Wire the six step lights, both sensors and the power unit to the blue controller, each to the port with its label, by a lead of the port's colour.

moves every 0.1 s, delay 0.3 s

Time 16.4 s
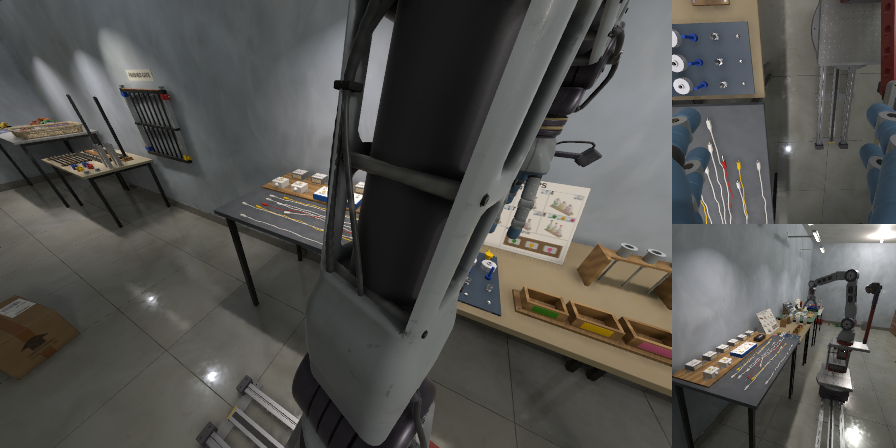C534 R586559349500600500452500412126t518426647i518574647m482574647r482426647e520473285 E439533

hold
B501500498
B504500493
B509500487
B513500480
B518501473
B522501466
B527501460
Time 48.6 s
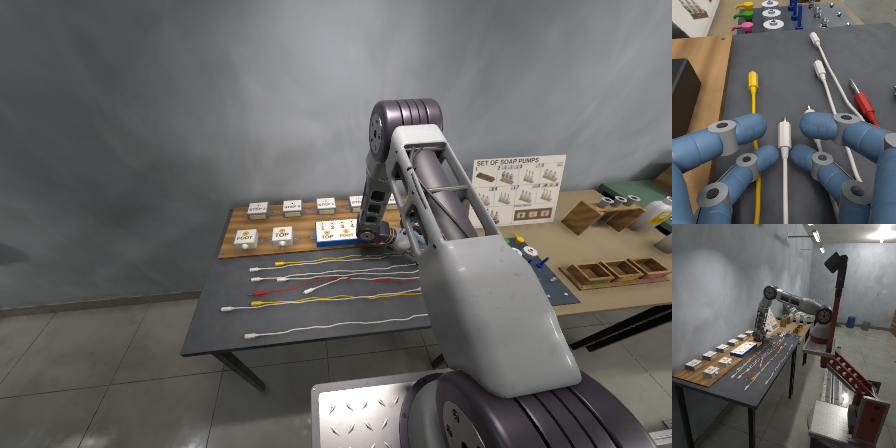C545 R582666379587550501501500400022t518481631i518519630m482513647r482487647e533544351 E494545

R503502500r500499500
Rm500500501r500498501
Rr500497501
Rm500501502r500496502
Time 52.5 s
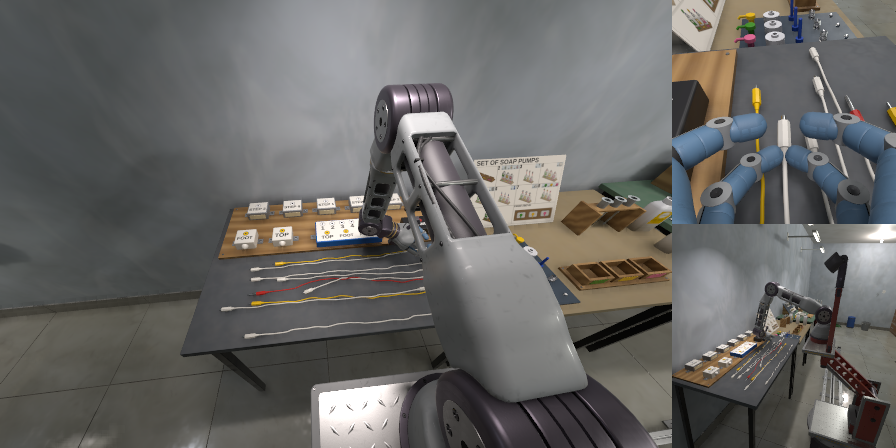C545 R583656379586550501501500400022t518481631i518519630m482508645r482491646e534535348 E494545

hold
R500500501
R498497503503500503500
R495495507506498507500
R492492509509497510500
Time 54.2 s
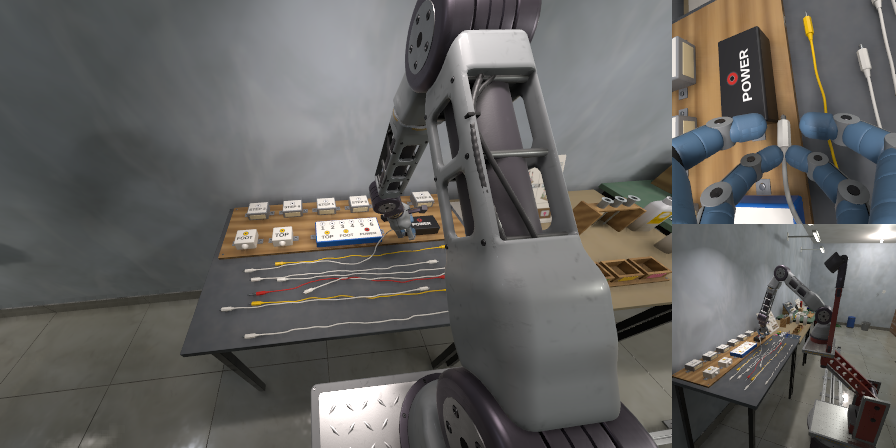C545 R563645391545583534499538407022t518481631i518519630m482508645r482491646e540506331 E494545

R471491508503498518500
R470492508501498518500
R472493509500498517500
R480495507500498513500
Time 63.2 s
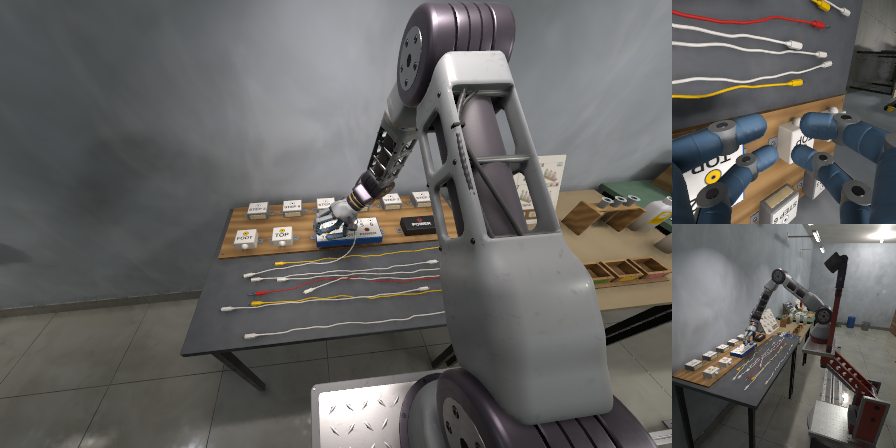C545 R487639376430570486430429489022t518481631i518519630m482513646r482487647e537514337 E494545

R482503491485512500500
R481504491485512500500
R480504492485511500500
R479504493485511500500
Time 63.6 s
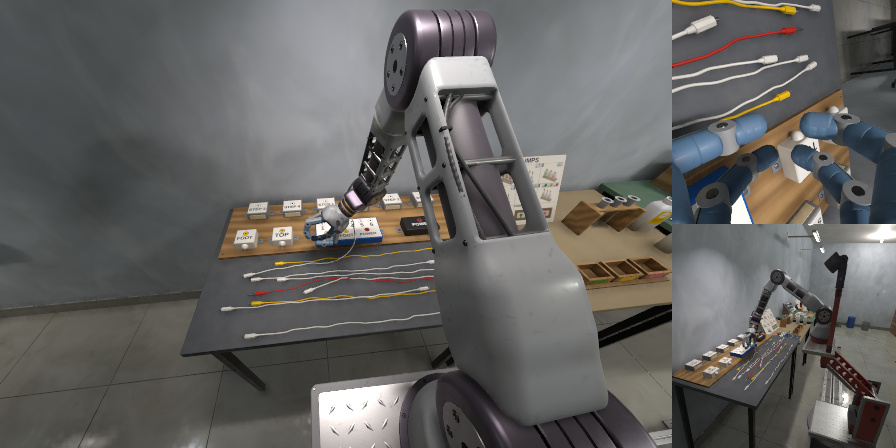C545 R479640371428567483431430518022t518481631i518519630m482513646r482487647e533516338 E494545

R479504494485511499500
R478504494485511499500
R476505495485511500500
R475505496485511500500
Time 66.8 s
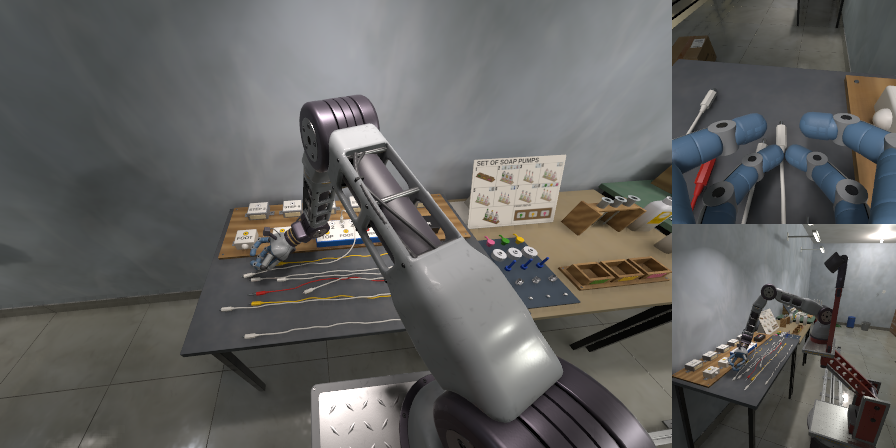C545 R432657359418551475472502596022t518481631i518519630m482508646r482492647e502540340 E494545

R484512497494499491500
R492512499497500496500
R497509502
R498506506
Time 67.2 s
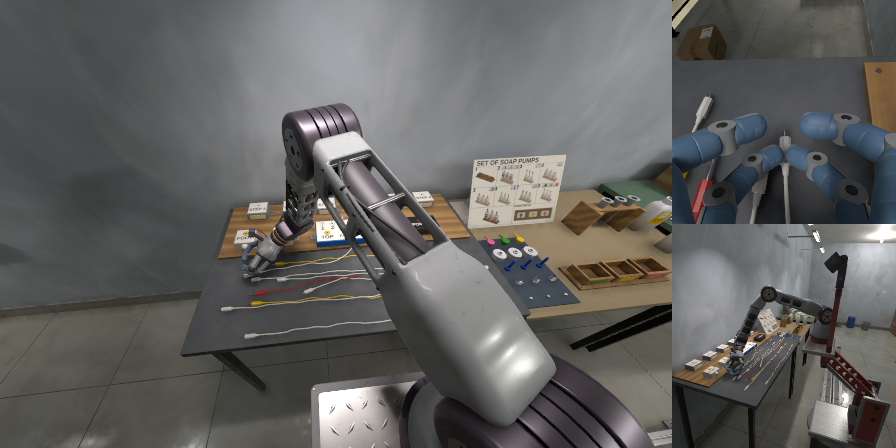C545 R424662357427560468472516595022t518481631i518519630m482508646r482492647e496543337 E494545

R498503510
R497502513r500502499
R496501513r500507497
R497500512r500509496
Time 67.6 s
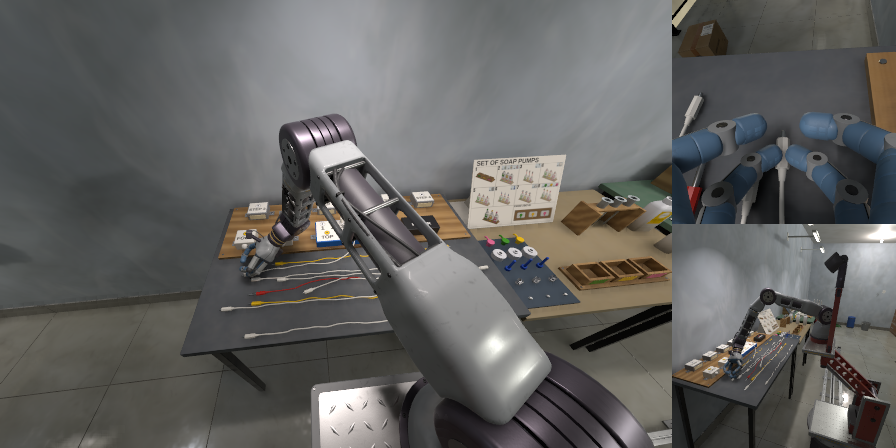C545 R422665360427561467472518594022t518481631i518519630m482508646r482489648e495547338 E494545

R500495508502500501500r500512496
R505490504503500503500
R512490502505501507500m500498500r500506499
R519493502507501510500m500498500r500498501
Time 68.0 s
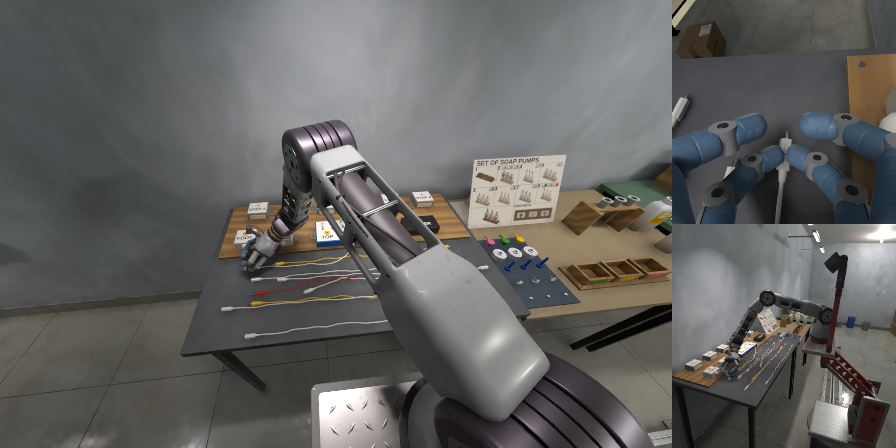C545 R421664364427561468472517595022t518481631i518519630m482509647r482494645e496548339 E494545

R520495502508501511500r500496501
R515496502506500509500r500496501
R508498501503500505500r500497501
R503500500
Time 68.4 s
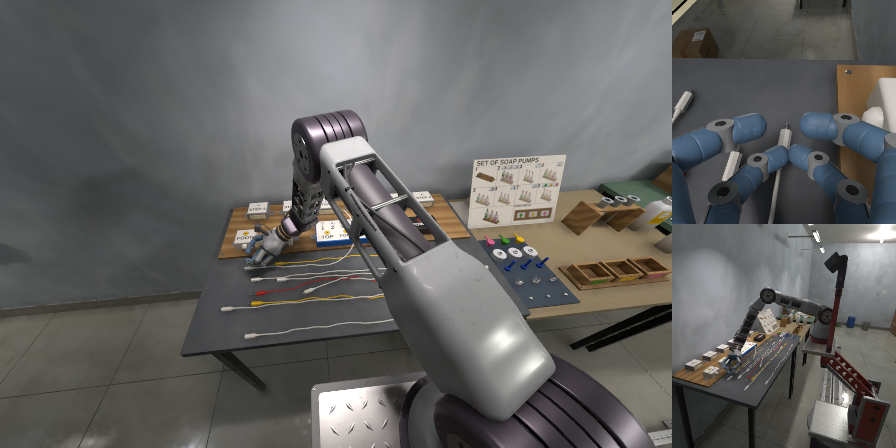C545 R428661365419553474472504596022t518481631i518519630m482510647r482495646e501545341 E494545

hold
hold
Rm500505500r500495500
hold
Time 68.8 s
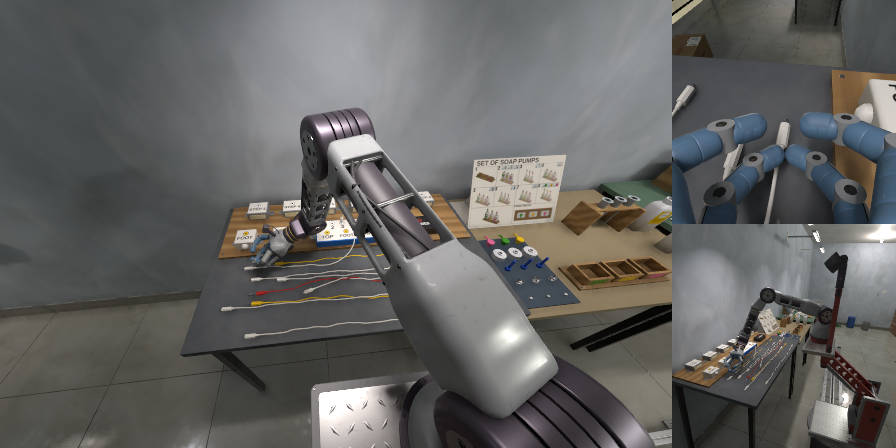C545 R430660366417550476472500596022t518481631i518519630m482508647r482492647e503545342 E494545

hold
hold
Rr500499500
hold
hold
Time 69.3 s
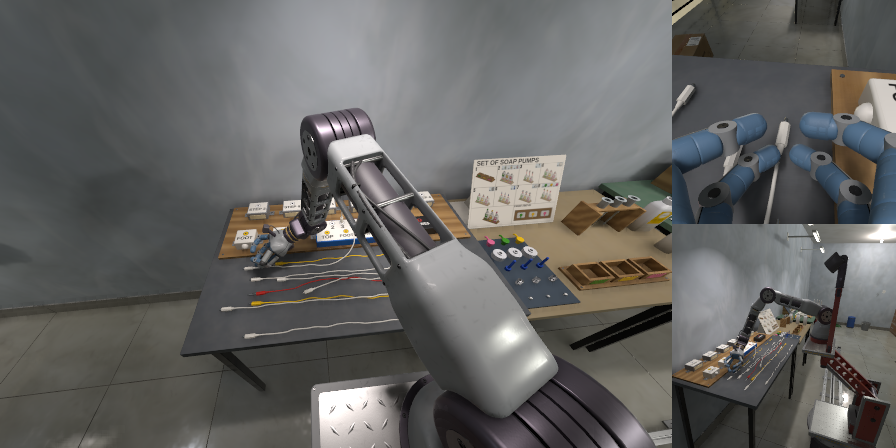C545 R430660366417550476472500596022t518481631i518519630m482513647r482487647e503545342 E494545

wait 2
R498502498501504500500
R495504496501509501500
R494507494500511501500
R494511494500511500500
R495512496500508500500
R497512498500504500500
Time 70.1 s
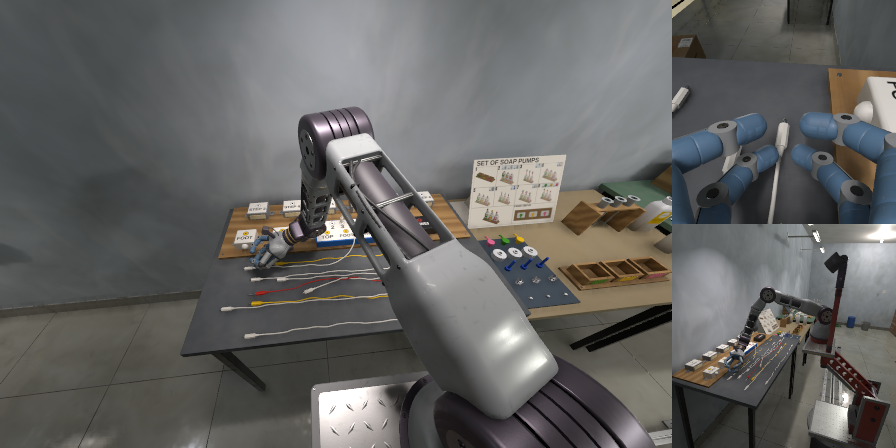C545 R429661365415550483480499598022t518481631i518519630m482513647r482487647e501544340 E494545

R498508499
R497503499
hold
R499500500
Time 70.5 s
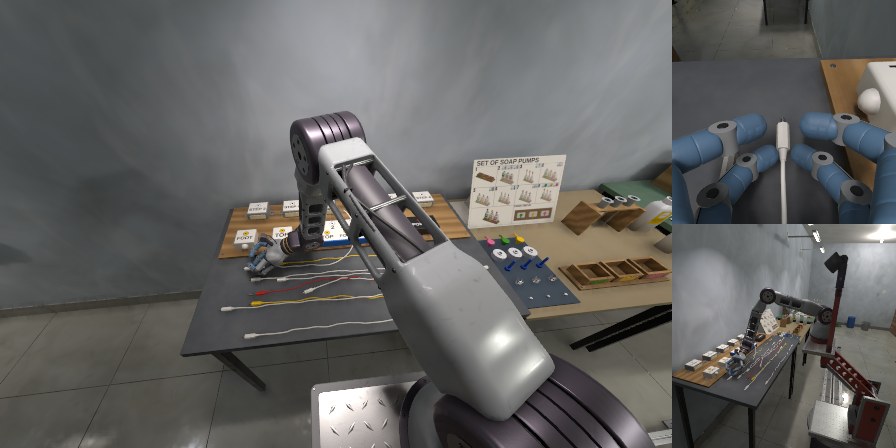C545 R427666364414550491490500599022t518481631i518519630m482513647r482487647e498547340 E494545

Rm500500499
hold
Rm500495500r500505500
hold
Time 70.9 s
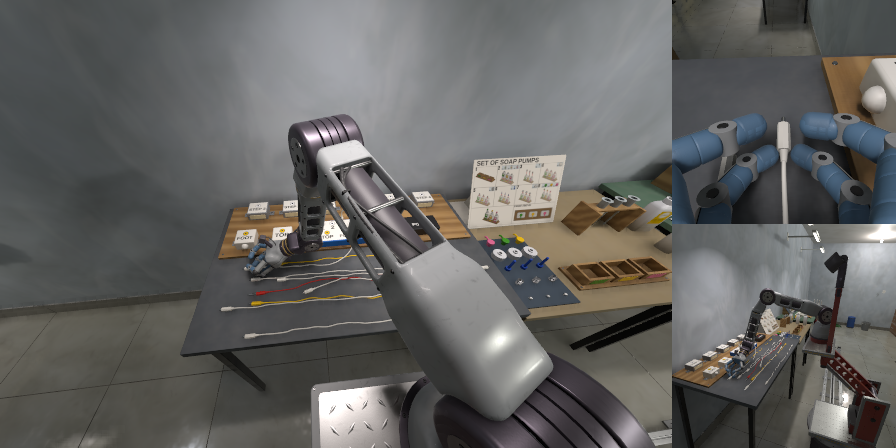C545 R426666363414550492490500599022t518481631i518519630m482513647r482487647e498547340 E494545

Rr500504500
Rm500496499r500505499
Rm500494498r500507498
Rm500492498r500508498
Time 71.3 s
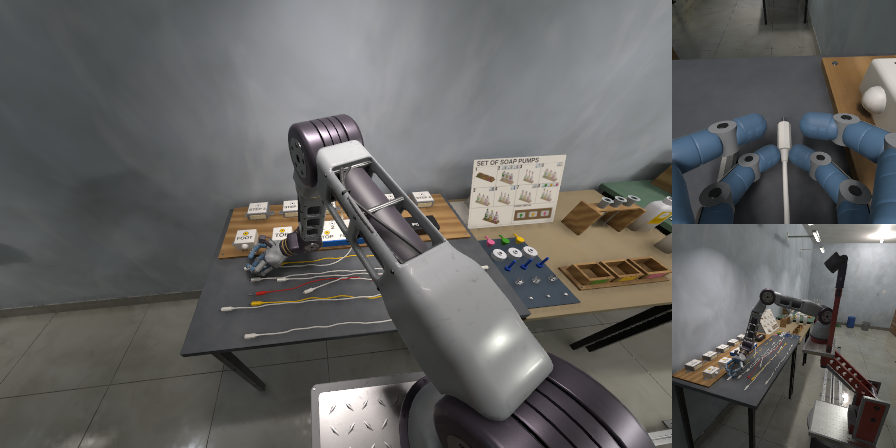C545 R426666363414550491490500599022t518481631i518519630m482510647r482490647e498547340 E494545

Rm500491497r500509497
Rm500489496r500510496
Rm500488495r500510495
Rm500487494r500511494
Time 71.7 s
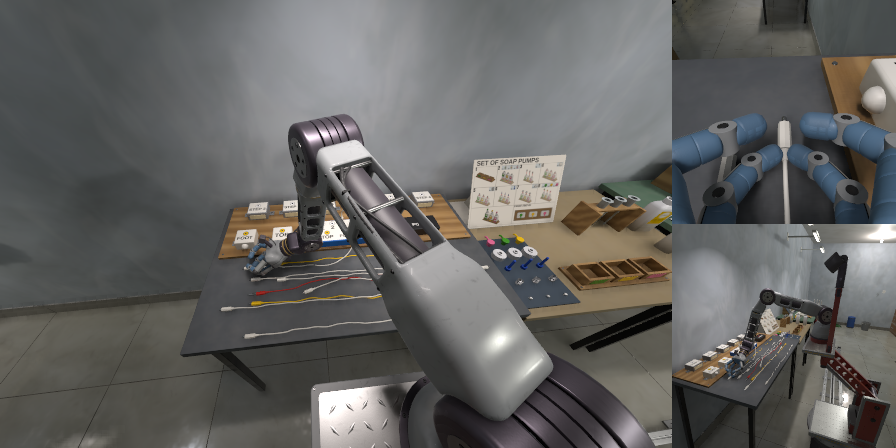C545 R426666363414550491490500599022t518481631i518519630m482510648r482491648e498547340 E494545

hold
hold
Rm500488493r500513493
Rm500487493r500514492
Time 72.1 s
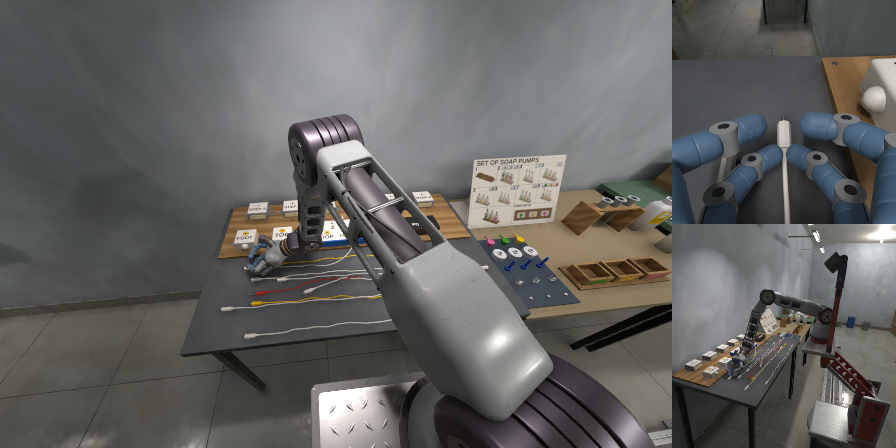C545 R426666364414550492490500599022t518481631i518519630m482509647r482491647e498547340 E494545

hold
Rr500513493
hold
hold
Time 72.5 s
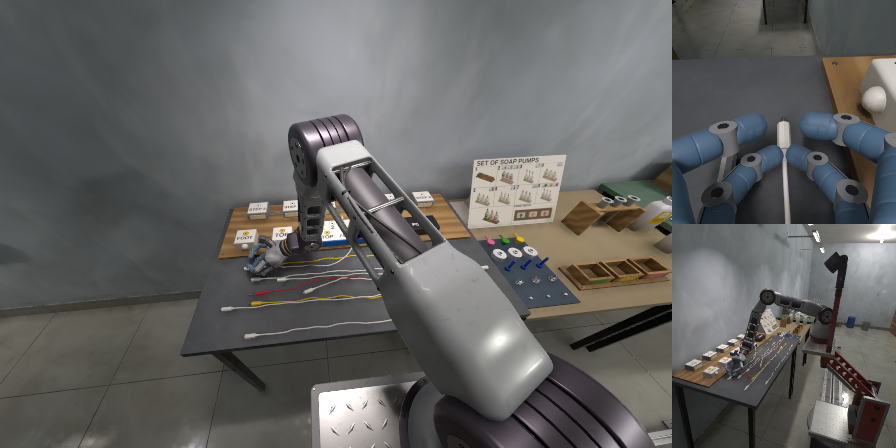C545 R426666363414550491490500599022t518481631i518519630m482509646r482491646e498547340 E494545

Rm500488494
hold
hold
R500494500
R500487500
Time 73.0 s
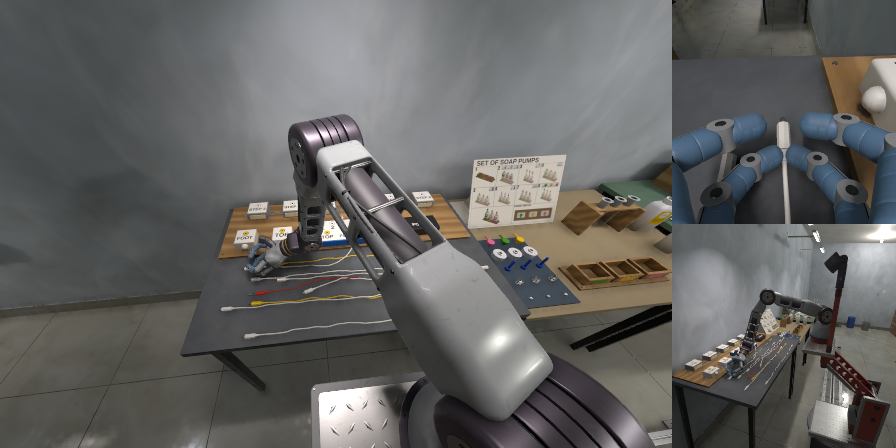C545 R426666363414550491490500599022t518481631i518519630m482509646r482491646e498547340 E494545

R500479500
R500475501
R500477500
R500484500
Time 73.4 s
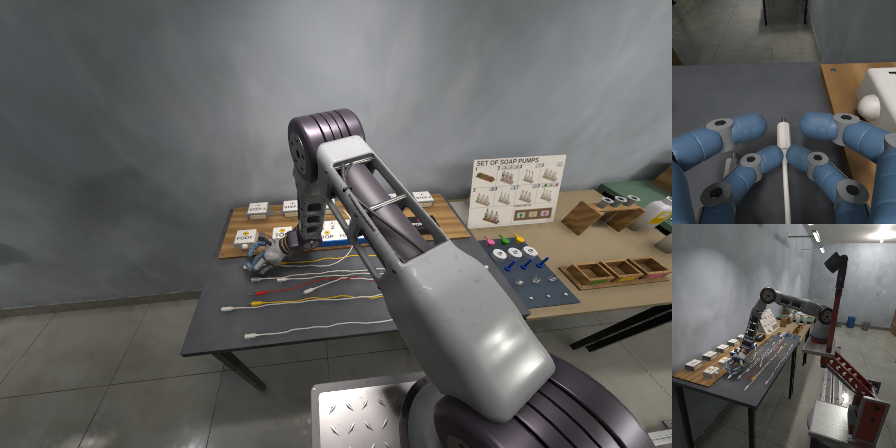C545 R426661363414550492490499599022t518481631i518519630m482509646r482491646e499542338 E494545

R500492500
R500498500
hold
hold
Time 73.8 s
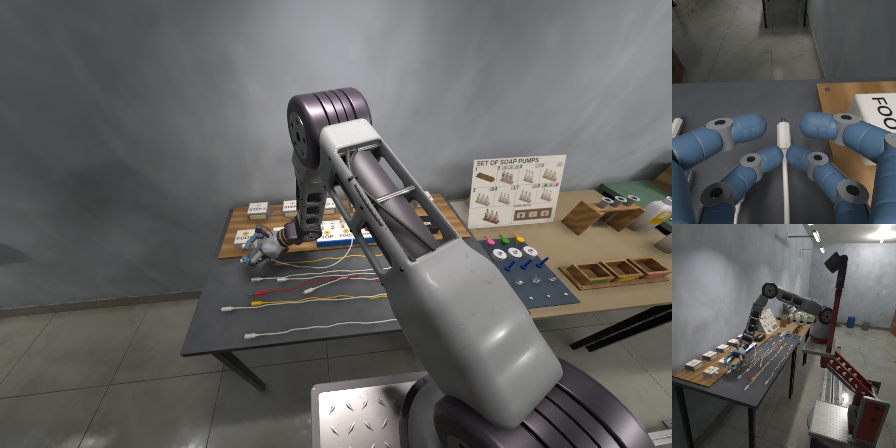C545 R426654364414550492490499599022t518481631i518519630m482509646r482491646e500536337 E494545

R497497504505499500500
R493494508510498499500
R489491512514498498500
R488489515517498498500
R488488515519497497500
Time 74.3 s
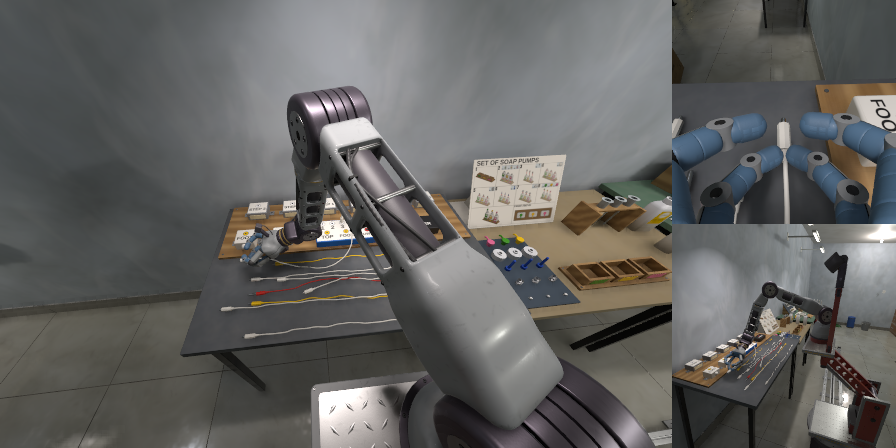C545 R425653365414551493489495599022t518481631i518519630m482509646r482491646e499535336 E494545

R487488515519497497500
R487486515518497497500
R488486514518497496500
R488484513518497495500
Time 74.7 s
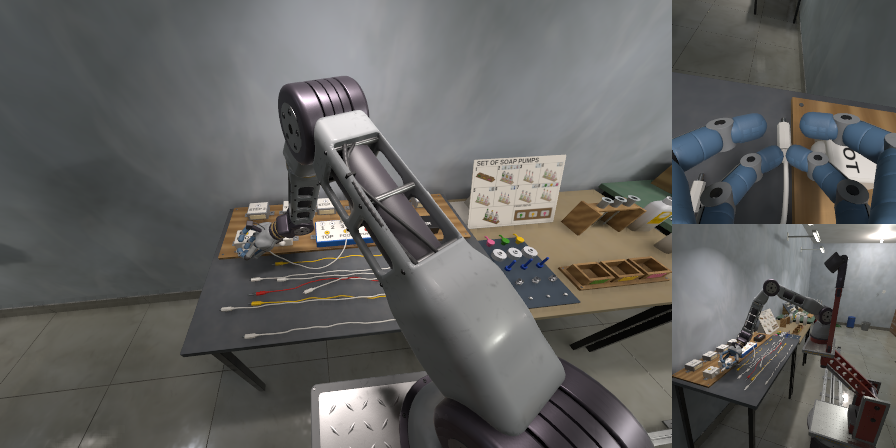C545 R420649371416554503484470594022t518481631i518519630m482509646r482491646e497530332 E494545

R488484513518496495500
R489484513518496495500
R488483513518497494500
R488482513518497494500
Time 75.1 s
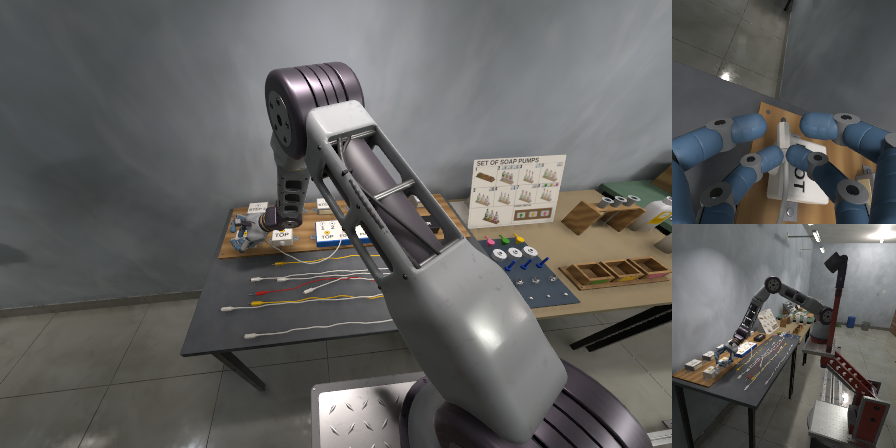C545 R415642378419557514477447582022t518481631i518519630m482509646r482491646e494526328 E494545

R489483512517496493500
R490482512517496493500
R489482512517496493500
R489482512517496492500
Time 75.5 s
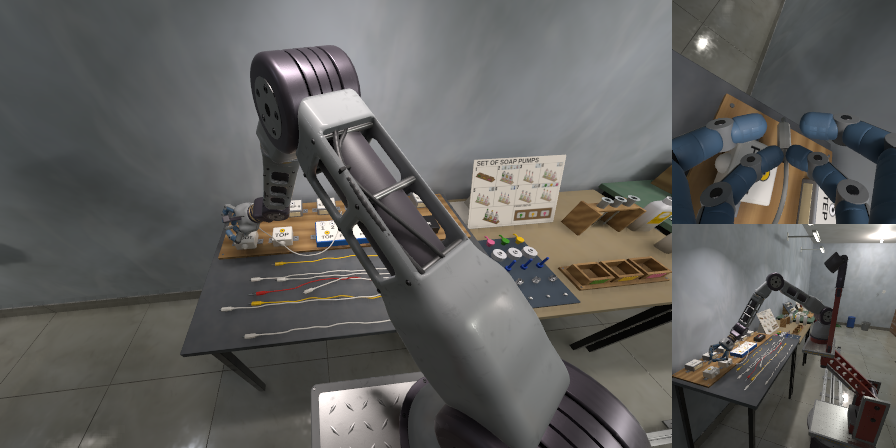C545 R410635383423558525468430563022t518481631i518519630m482509646r482491646e492521323 E494545

R489481512516496491500
R490481513516496491500
R490482513516496490500
R489482513515495490500
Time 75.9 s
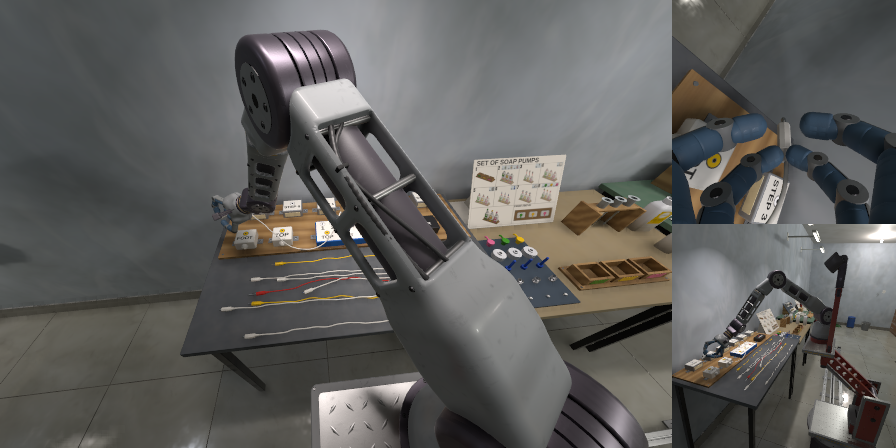C545 R405627389427559535456421541022t518481631i518519630m482509646r482491646e491518319 E494545

R489482514515495490500
R489483516515496489500
R489484517514496488500
R490487520513495488500
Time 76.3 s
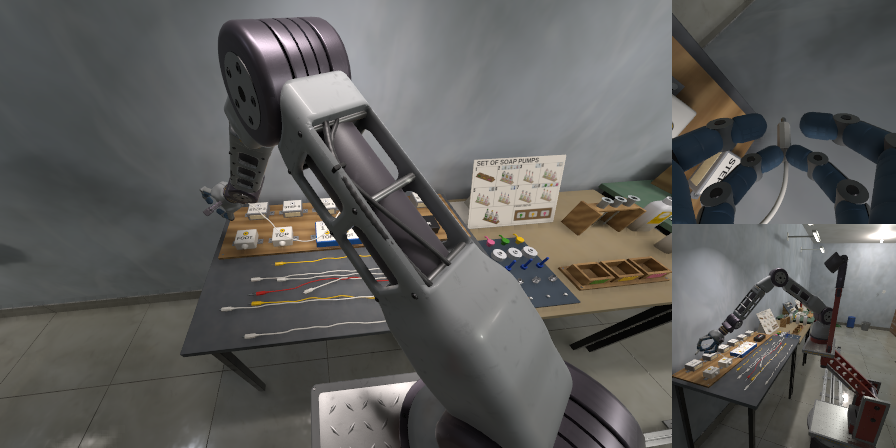C545 R401619395433560544442421519022t518481631i518519630m482509646r482492646e489516316 E494545

R491489522512495489500
R492493525512496489500
R494496528511496488500
R498500531510496487500
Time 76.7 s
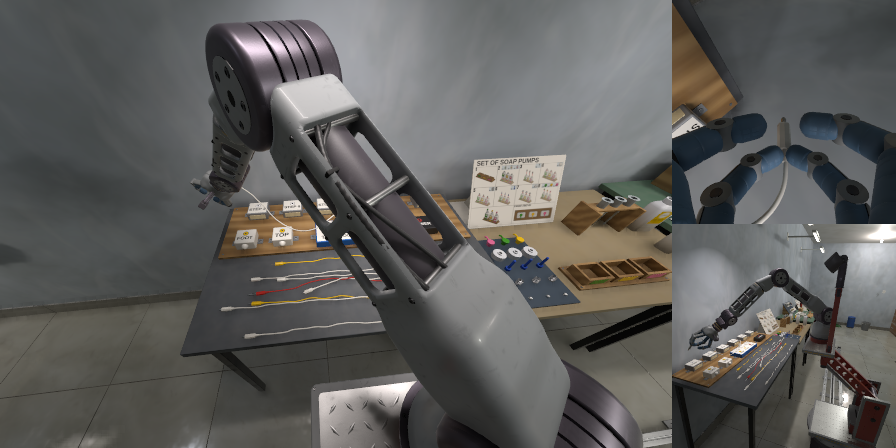C545 R396613403440561552428431499022t518481631i518519630m482509646r482492646e486519316 E494545

R503503531509495485500
R508509529507493484500
R512513526505492483500
R517518524503492483500
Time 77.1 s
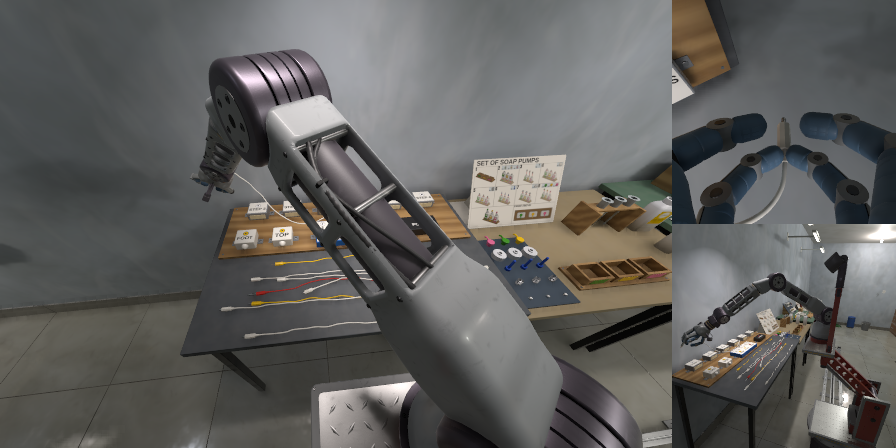C545 R395612415448562559417447484022t518481631i518519630m482509646r482492646e484527320 E494545

R520522520502492483500
R524525517500491484500
R525526515498490484500
R525527512497488485500
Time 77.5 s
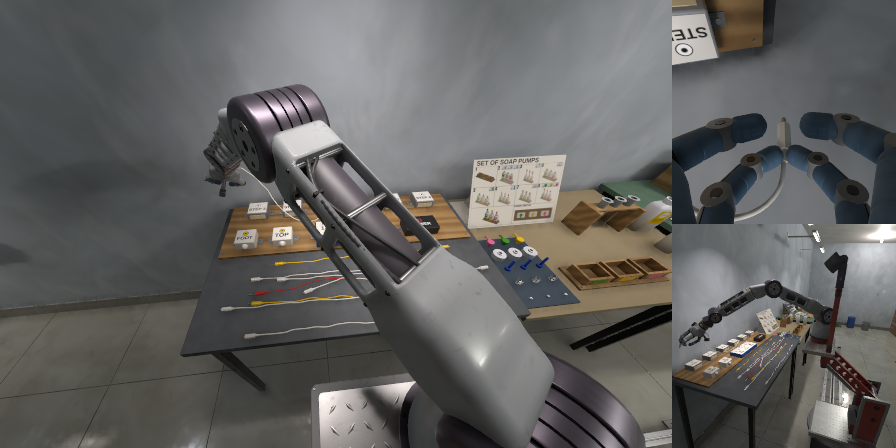C545 R401619426458570557409470471022t518481631i518519630m482509646r482492645e484537326 E494545

R524528509496487487500
R521530507496486489500
R518532507496487490500
R510531506497491493500
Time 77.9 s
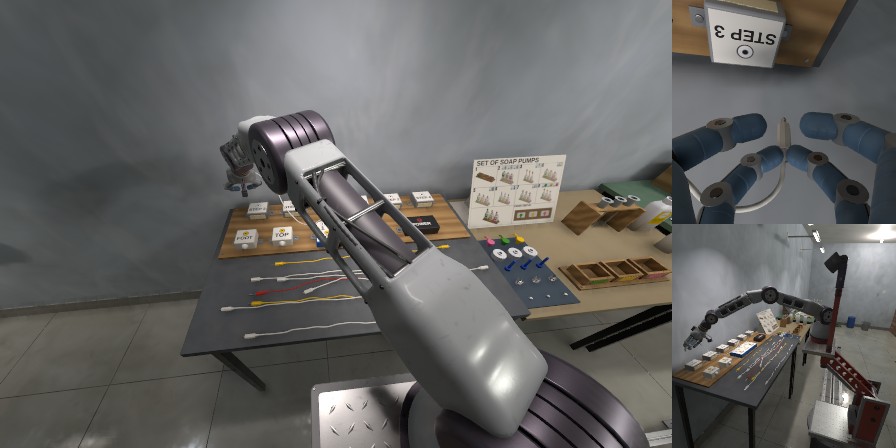C545 R412631431467581549411490456022t518481631i518519630m482509646r482492645e487546332 E494545

R504525505498495497500
R500514502
R500504500
hold
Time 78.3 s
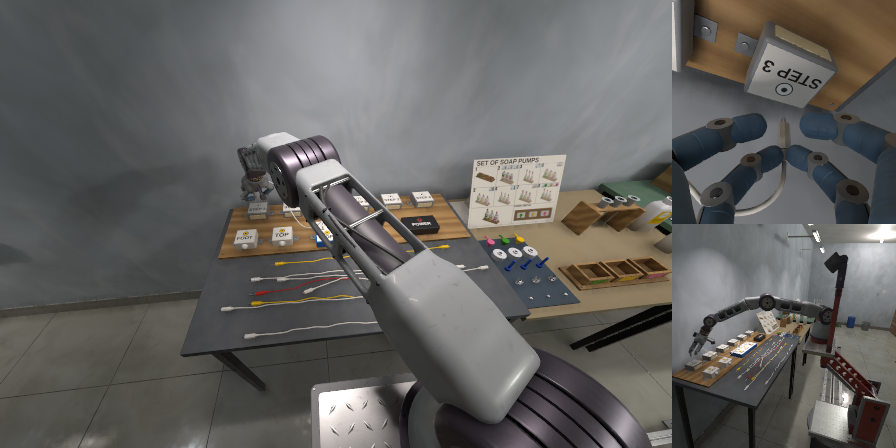C545 R418644434470587539418498443022t518481631i518519630m482509646r482492645e489560337 E494545

R500500500
hold
hold
hold
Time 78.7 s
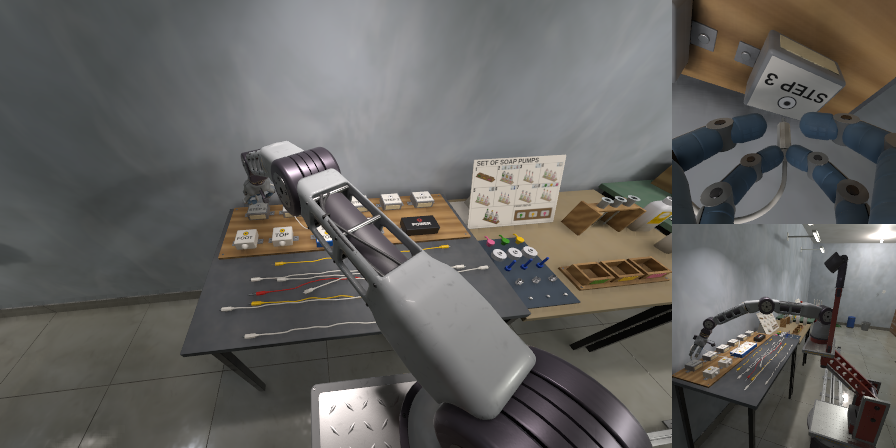C545 R418646434470587539419498442022t518481631i518519630m482509646r482492645e489561337 E494545

hold
R499503498500499500500
R499507496
R499509496501500499500
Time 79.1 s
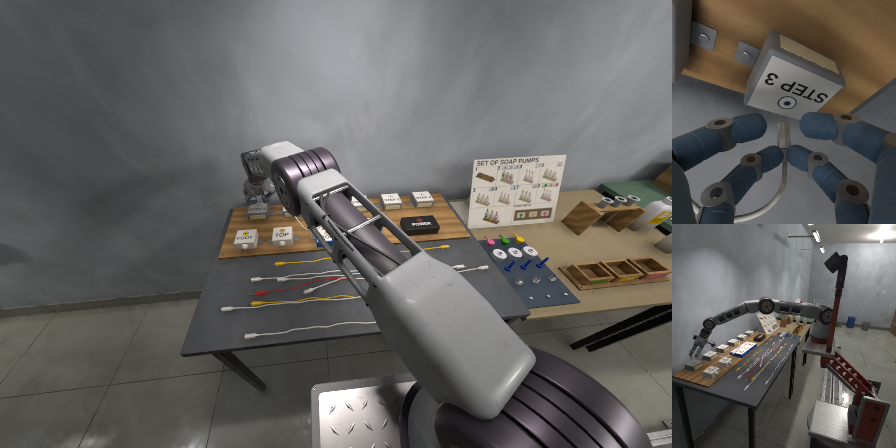C545 R418646434470587539419498442022t518481631i518519630m482509646r482492645e489561337 E494545

R499507498
R499506499500500500500
R500505500
R500506500
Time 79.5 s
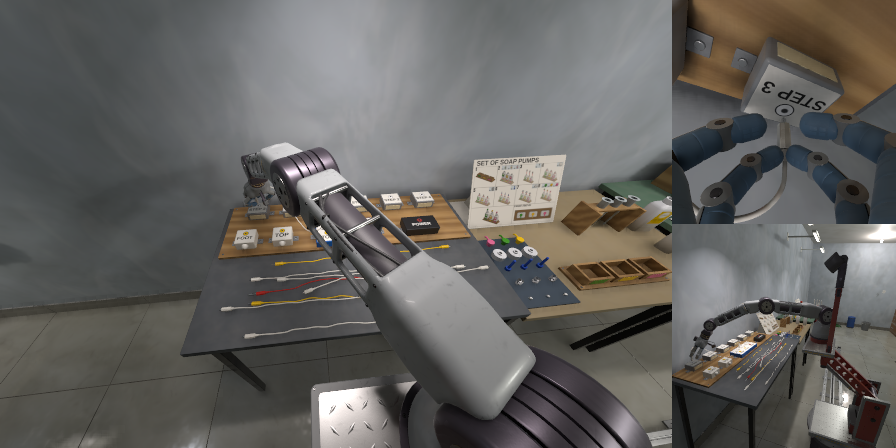C545 R418649433470587539419499441022t518481631i518519630m482509646r482492645e488561337 E494545

R500507500
R501509500
R501511499
R501513499
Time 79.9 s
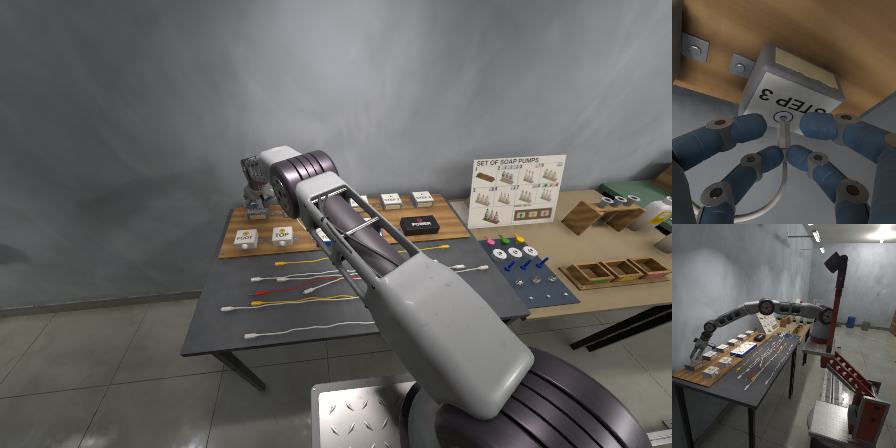C545 R417651433470587539419499441022t518481631i518519630m482509646r482492645e488563337 E494545

R501514498
R501516498
R501518498
R501518497
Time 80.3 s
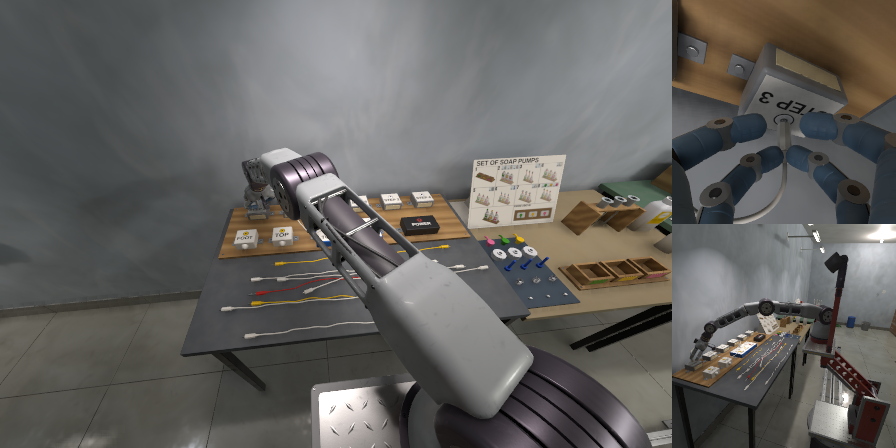C545 R417652434469586540419499441022t518481631i518519630m482509645r482492645e488564337 E494545

R501513498
R501505498
R501498498
R501497499
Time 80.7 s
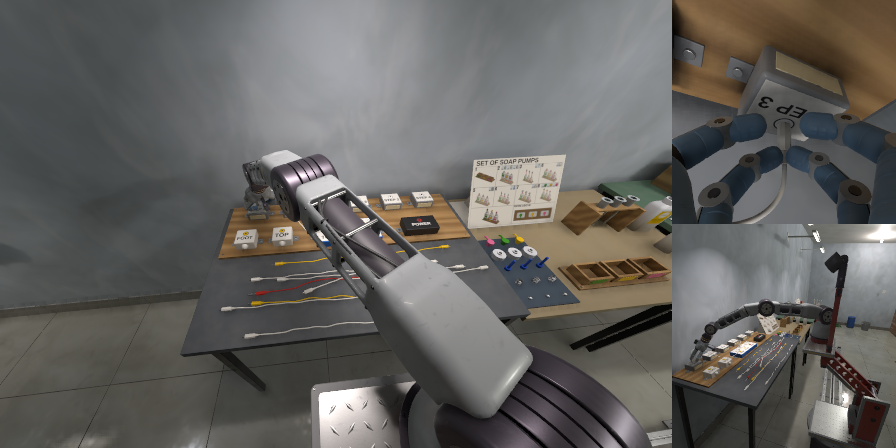C545 R417654434469586541419499441022t518481631i518519630m482509644r482491644e488564337 E494545

hold
hold
hold
R500498500
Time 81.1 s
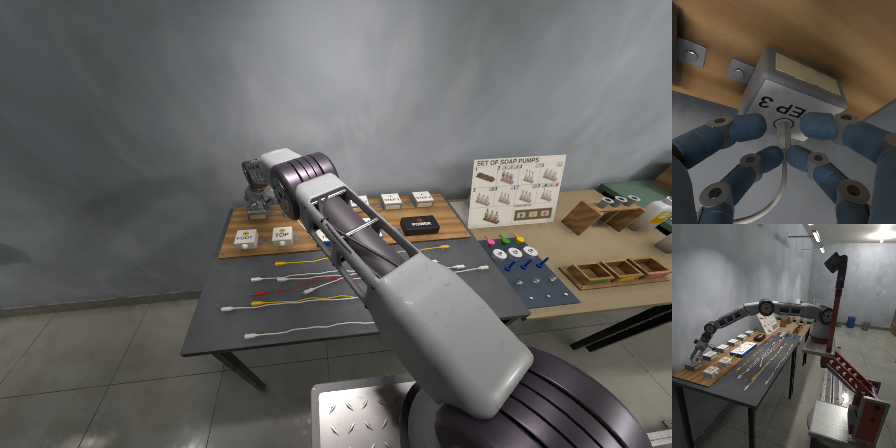C545 R418653433470587539419499441022t518481631i518519630m482509645r482492645e488563337 E494545

hold
R500498500
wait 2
Rm500508500r500492500
Rm500511499r500489499
Rm500510498r500490498
Rm500505500r500494500
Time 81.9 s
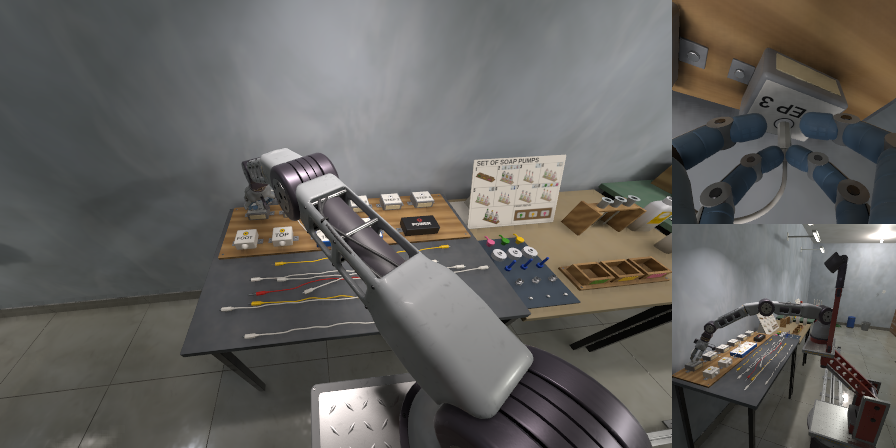C545 R418653433470587539419499441022t518481631i518519630m482509646r482492645e488563337 E494545

Rm500498502r500501502
Rm500496502r500504503
Rm500495501
hold
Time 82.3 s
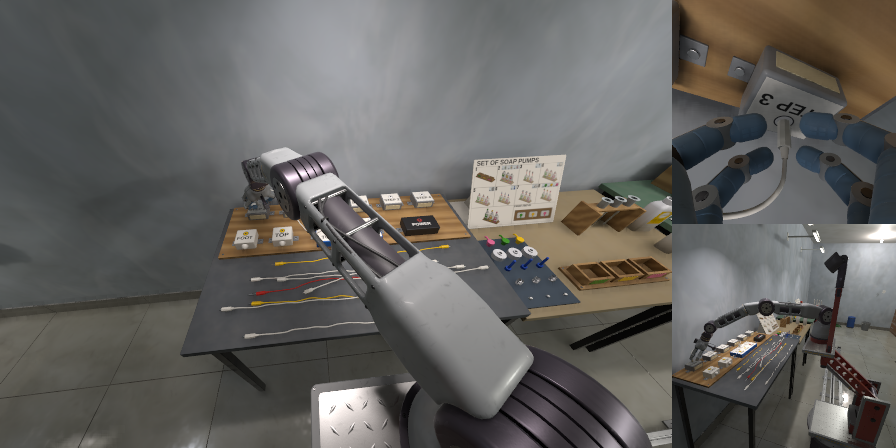C545 R418652433470587539419499441022t518481631i518519630m482518644r482482644e488563337 E494545

Rr500502500
hold
hold
hold
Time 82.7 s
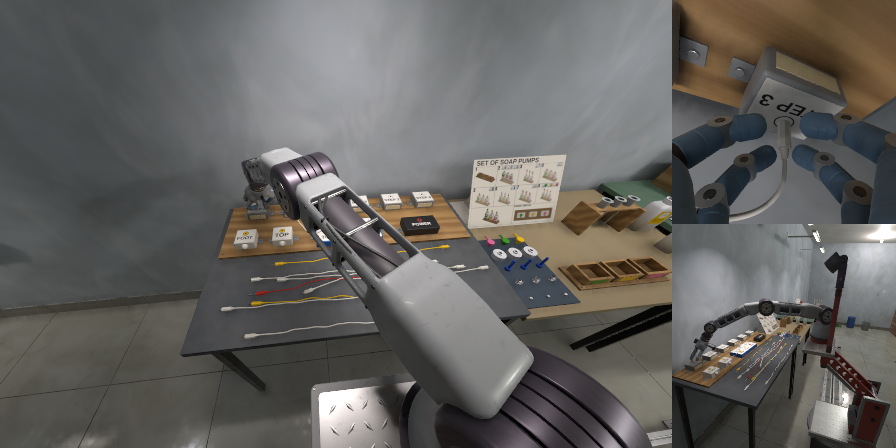C545 R418652433470587539419499441022t518481631i518519630m482513646r482486646e488563337 E494545

hold
hold
hold
R500501500
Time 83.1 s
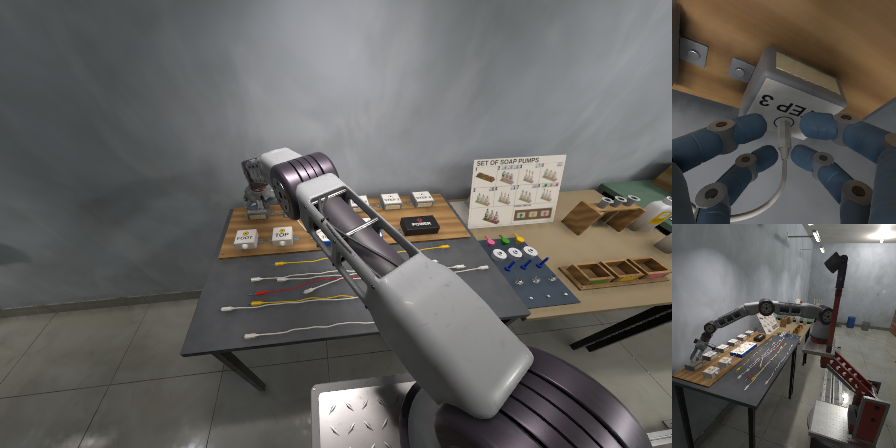C545 R418652433470587539419499441022t518481631i518519630m482513646r482487646e488563337 E494545

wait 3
R502490496
R505480492
R508468489
R509465488
